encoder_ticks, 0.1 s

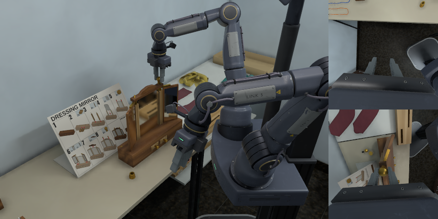R joints 38 10 37 96 -27 77 139, 408 -321 335, 0 0 -100, -73 69 0, 26. L joints 12 -16 10 116 -26 62 -36, 347 321 376, 32 13 -94, -58 -76 -30, 38. Torso joints 578. Base. Camera 398 975 983, -1 -84 -54, -100 1 0
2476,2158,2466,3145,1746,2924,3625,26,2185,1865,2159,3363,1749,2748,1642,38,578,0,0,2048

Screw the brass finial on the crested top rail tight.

2450,2151,2433,3148,1754,2915,3856,36,2185,1865,2159,3363,1749,2748,1643,38,578,0,0,2048
